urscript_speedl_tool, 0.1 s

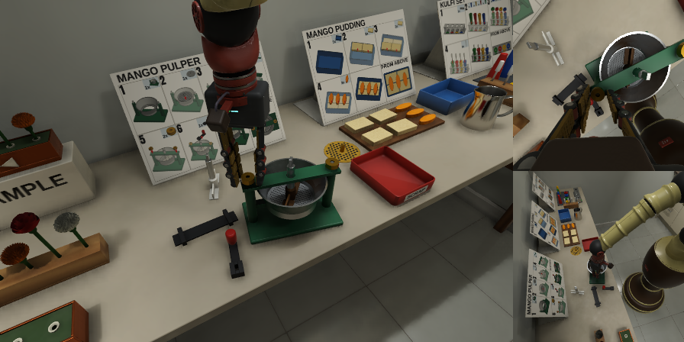R -42 351 399, 0 100 0, 97 0 -24, 34. Base. Camera 506, -5 65 75, 100 7 0

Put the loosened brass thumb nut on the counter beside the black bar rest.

speedl(in_tool([0.000, 0.000, 0.000, 0.02, 0.02, 2.26]), a=5)
rq_move(190)
set_base([0.000, 0.000, 0.00])
